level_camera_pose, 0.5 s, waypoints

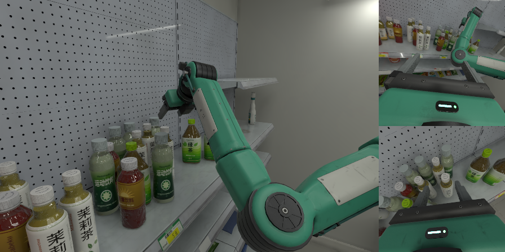R -65 129 707, -45 60 66, 82 -1 57, 66. L 155 146 62, -59 14 80, 79 -11 60, 110. Camera 415, 0 24 97, 100 1 0
R484532427455560566582499557066 L539537265441514580579489560110

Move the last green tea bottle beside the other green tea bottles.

R461538397454560565581500558066 L539536265442514580579489560110
